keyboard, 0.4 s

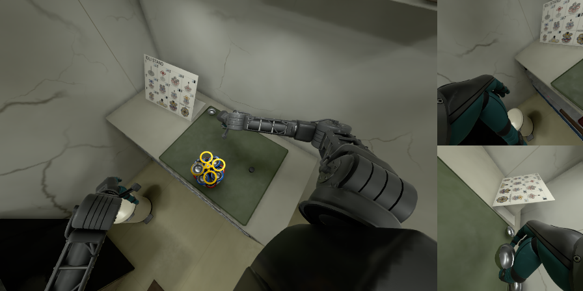R 41 704 498, 24 94 25, -67 -2 74, 31, tips 15 15 124, 15 79 125, 6 44 63, -10 43 56. L -346 566 95, 0 100 0, 76 0 -65, 96, tips 15 12 123, 21 -106 124, 4 -106 125, -13 -107 122. Base. Camera 1673, 0 89 45, 100 0 0

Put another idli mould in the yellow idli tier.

R> a16 r19 s92 x15
